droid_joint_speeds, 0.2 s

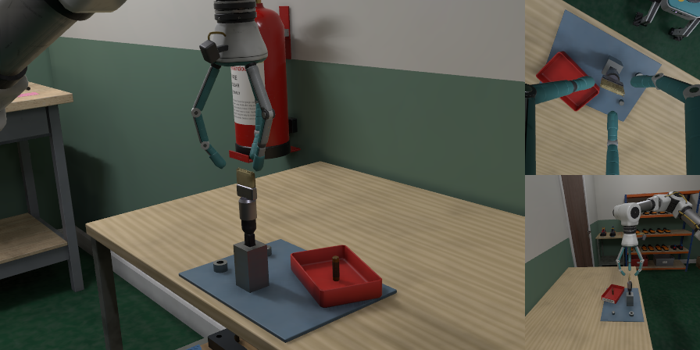R joints -16 126 26 105 -58 82 129, 461 -317 216, 0 0 -100, 20 98 0, 54, tips 0 -34 199, 29 17 200, -29 17 199. Torso joints 283. Base. Camera -216 -1017 476, 68 67 -28, 69 -72 -5

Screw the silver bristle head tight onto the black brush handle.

[0.13, 0.09, 0.05, -0.16, 0.15, 0.21, -0.09, 0.69, 0.000, 0.000, 0.000, 0.000, 0.000, 0.000, 0.000, 0.000, 0.000, -0.003, 0.000, 0.000, 0.00]
